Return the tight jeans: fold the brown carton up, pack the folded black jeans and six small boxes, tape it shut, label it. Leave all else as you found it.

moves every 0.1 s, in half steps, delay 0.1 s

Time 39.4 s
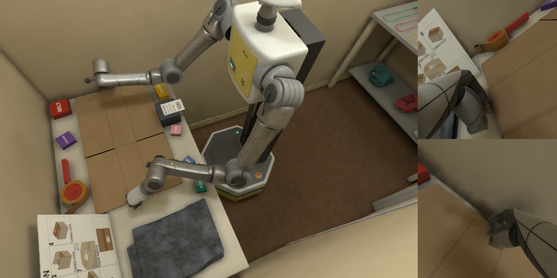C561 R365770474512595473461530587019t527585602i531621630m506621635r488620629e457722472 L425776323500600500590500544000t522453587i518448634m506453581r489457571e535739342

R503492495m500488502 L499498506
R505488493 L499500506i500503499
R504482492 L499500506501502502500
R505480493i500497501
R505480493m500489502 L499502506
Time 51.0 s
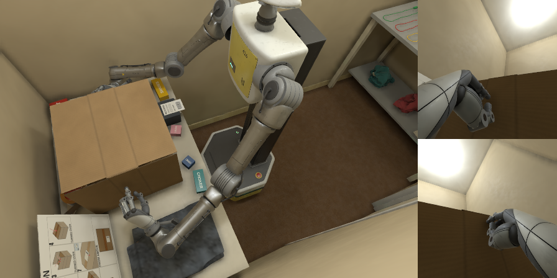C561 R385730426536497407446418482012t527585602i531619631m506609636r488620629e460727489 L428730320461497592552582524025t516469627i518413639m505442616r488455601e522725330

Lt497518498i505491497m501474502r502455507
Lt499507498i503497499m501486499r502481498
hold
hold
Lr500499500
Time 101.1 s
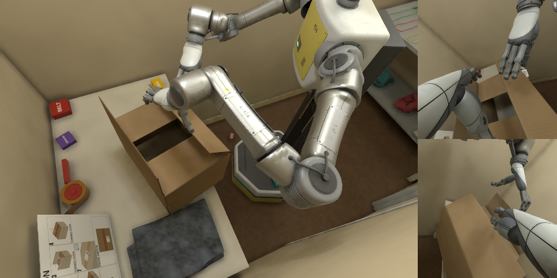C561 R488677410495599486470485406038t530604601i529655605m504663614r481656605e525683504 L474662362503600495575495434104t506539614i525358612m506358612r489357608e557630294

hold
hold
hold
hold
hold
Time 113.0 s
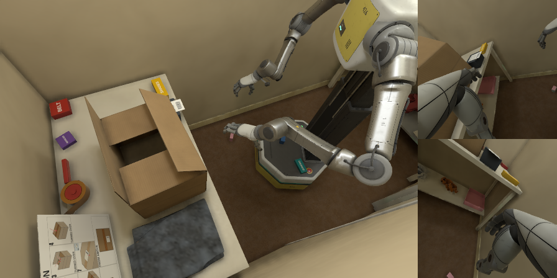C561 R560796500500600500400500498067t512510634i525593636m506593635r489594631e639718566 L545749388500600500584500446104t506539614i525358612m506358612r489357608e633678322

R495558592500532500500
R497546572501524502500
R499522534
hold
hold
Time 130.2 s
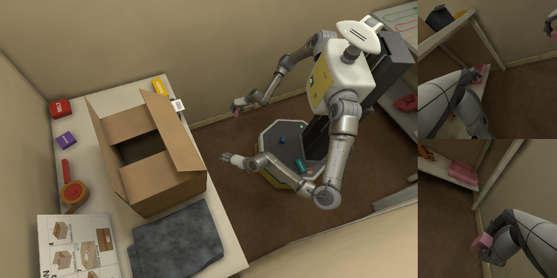C561 R559867517500600500402500520023t515528634i525567636m507567635r489566631e645795573 L545826388500600500584500446104t506539614i525358612m506358612r489357608e633755321

R501456502t501518496e499458498 L501456502e500458500
R501456502t501518495e499458498 L501456502e500458500
R501456502t501518495e499458498 L500454500e500458500
R501456502t501518495e499458498 L500454500e500458500
R502458499t501517495e499458498 L503458500e500458500
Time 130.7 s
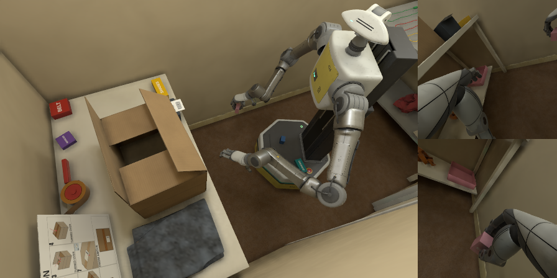C561 R559855517500600500402500520022t515528634i525567636m507567635r489566631e645784573 L545815388500600500584500446104t506539614i525358612m506358612r489357608e633744321

R502456499t501517495e497458500 L503456500e500456500
R500454500t501518495e497458500 L501454502e498458501
R501456502t501518495e497458500 L501456502e498460501
R501458502t501518495e499458498 L501456502e498458501
R501456502t501518495e499458498 L501456502e498458501
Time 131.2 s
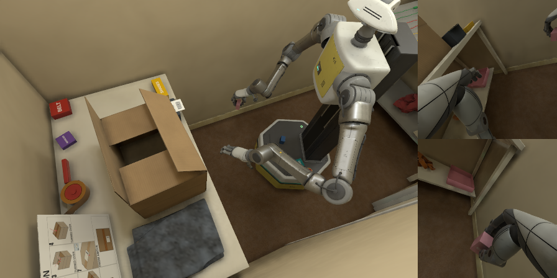C561 R559844517500600500402500520023t515528634i525567636m507567635r489566631e645772573 L545803388500600500584500446104t506539614i525358612m506358612r489357608e633732321

R501458502t501518495e499458498 L501456502e498458501
R501456502t501518495e497458500 L503456500e500458500
R500456500t501518495e497458500 L503456500e500458500
R500456500t501518495e497458500 L501456502e498458501
R503460500t501518495e499458498 L501458502e498460501
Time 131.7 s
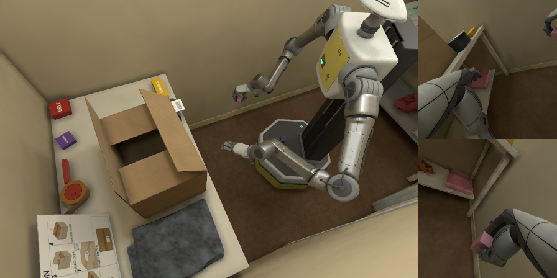C561 R559833517500600500402500520023t515528634i525567636m507567635r489566631e645761573 L545792388500600500584500446104t506539614i525358612m506358612r489357608e633721321

R503464500t501518495m500497499e499460498 L501462502e500462503
R501470502t501518495e499462496 L501470502e500468503
R501476502t501518495e497472497 L501478502e500476503
R501482502t501518495e499482498 L501482502e498484501
Rt501518495
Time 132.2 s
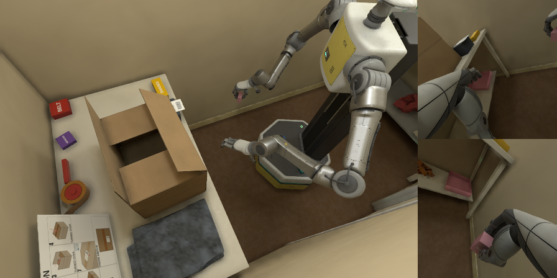C561 R559824517500600500402500520023t515528634i525567636m507567635r489566631e645751572 L545784388500600499584500446104t506539614i525358612m506358612r489357608e633712322

Rt501518495
Rt501518495
Rt501518495
Rt501518495
Rt501518495 L503496500
R501494502t501518495 L503492500
R501484502t501518495e497486500 L501484502e498486501
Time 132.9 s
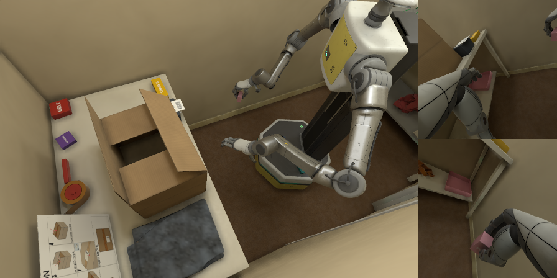C561 R559823517500600500402500520023t515528634i525567636m507567635r489566631e645750572 L545783388500600499584500446104t506539614i525358612m506358612r489357608e633711322

R501470502t501518495e499470498 L501470502e498472501
R500458500t501518495e499460498 L501456502e498460501
R503448500t501518495e498456501 L503446500e499452498
R503444500t501518495e497454503 L503444500e497450497
R501450502t501518495e497456500 L501450502e497454500
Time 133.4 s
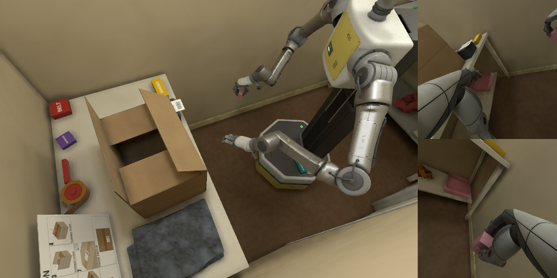C561 R559815517500600500402500520023t515528634i525567636m507567635r489566631e645742572 L545774388500600500584500446104t506539614i525358612m506358612r489357608e633703322

R500456500t501518495e497458500 L501454502e497458500
R500458500t501518495e497460500 L501456502e497458500
R501458502t501518495e499460498 L501458502e498460501
R503458500t501518495e499458498 L501458502e498460501
R503456500t501518495e497458500 L503456500e498458501
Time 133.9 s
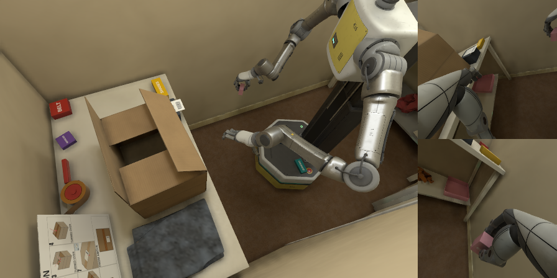C561 R559802517500600500402500520023t515528634i525567636m507567635r489566631e645731573 L545762388500600500584500446104t506539614i525358612m506358612r489357608e633691321

R501458502t501518495e497458500 L503458500e498460501
R501462502t501518495e497460497 L501462502e500462503
R501470502t501518495e498462494 L501470502e499468506
R501484502t501518495e499476496 L501482502
Rt501518495
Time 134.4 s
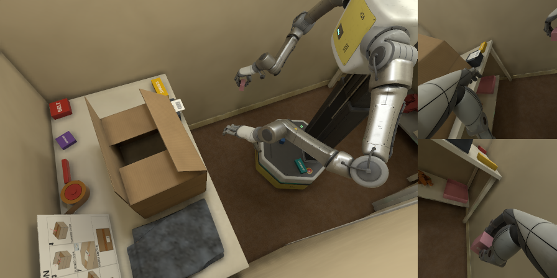C561 R559792517500600500402500520023t515528634i525567636m507567635r489566631e645720572 L545752388500600499584500446104t506539614i525358612m506358612r489357608e633680322

Rt501518495
R501496502t501518495r501496498
Rt501518495
R501496502t501518495
R488472492t501518495r500497499 L502466496
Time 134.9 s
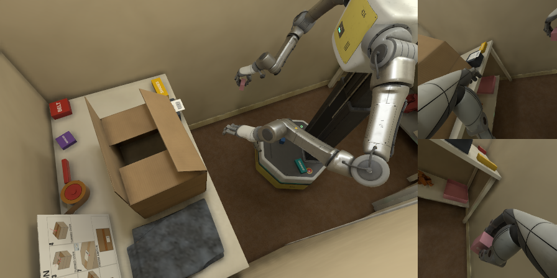C561 R559792517500600500402500520023t515528634i525567636m507567635r490566631e645719572 L545751388500600499584500446104t506539614i525358612m506358612r489357608e633680322

R470440478t501518495r500498499 L500424490
R458418470t501518495e448492493 L496400485
R454414468t501518495e441490491 L493394485
R454414468t501518495e439490485 L494394487502500499500
R455414470t501517495e438490481 L496392485
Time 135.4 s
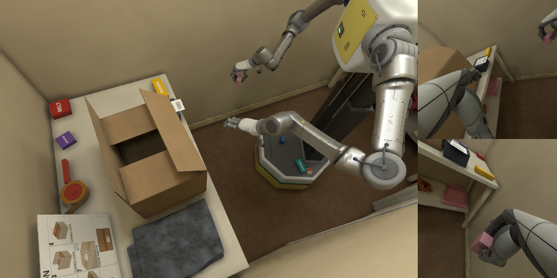C561 R549775510500600500402500520023t515529634i525568636m507568635r490567631e636718571 L543730385500600499584500446104t506539614i525358612m506358612r489357608e632666316

R453416471t501517495e435486481 L496394485
R452416472500498500500t501517495 L494394487500502500500
R446418474500494500500t501517496 L490394488500504500500
R440420477499490498500t501517496 L484396487500506500500
R435426483499486498500t501517496 L474398487500510500500
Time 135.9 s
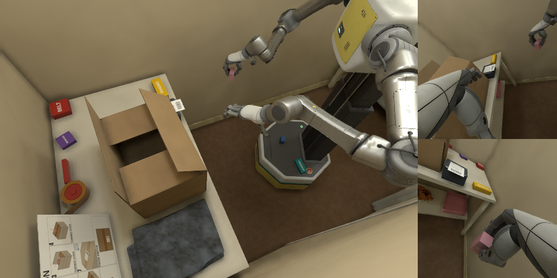C561 R535753502500600500402500517023t515528634i525568636m507568635r490567631e620714566 L541703381499600500583500444104t506539614i525358612m506358612r489357608e631642312

R429428488500484500500t501518495e426454498 L466400487502514499500
R425434494500480500500t501518495 L457406488502518499500
R421436497498476501500t501518495 L448410490500522500500
R419438499498474501500t502518495 L437414492500526500500
R421440497498474501500t502518495 L432420493500530500500
